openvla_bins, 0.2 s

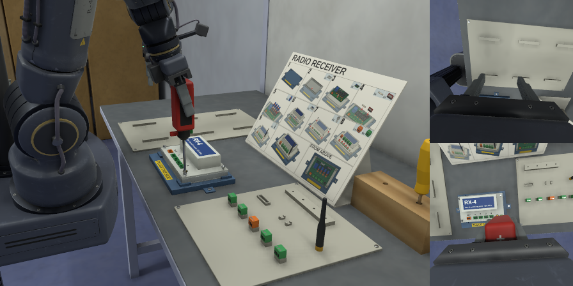R -65 -79 876, 28 84 46, 38 34 -86, 42. L -159 -194 1240, 0 93 37, 93 -14 34, 72. Base. Camera 443, 0 -93 -37

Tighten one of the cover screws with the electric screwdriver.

128 131 129 128 128 128 74 128 128 128 128 128 128 167 128 128 128
